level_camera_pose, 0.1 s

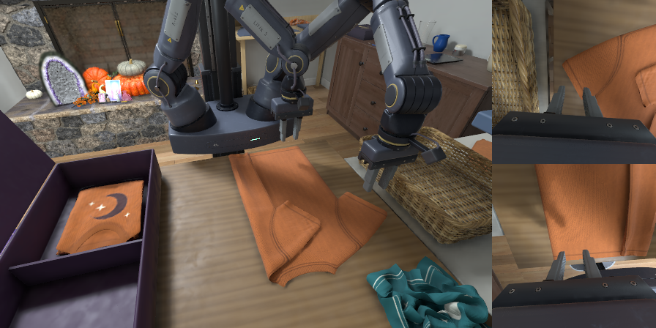R 122 399 652, 0 100 0, -97 0 -23, 30. L 300 409 436, 0 100 0, -97 0 -23, 32. Base. Camera 485, -2 61 79, 100 3 0
R530600413500600500403500477030 L575602359500600500403500477032 B500500500

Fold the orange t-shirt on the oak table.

R533604418500600501403500477030 L575607356500600500403500477032
